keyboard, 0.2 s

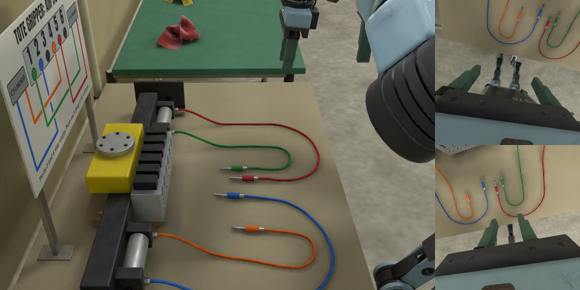R 137 427 922, -10 99 1, 2 0 100, 43. L 239 336 682, 0 100 0, 2 0 100, 110. Camera 713, -1 57 82, 100 2 0

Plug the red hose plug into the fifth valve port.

R> a18 f41 s11 j5 x15
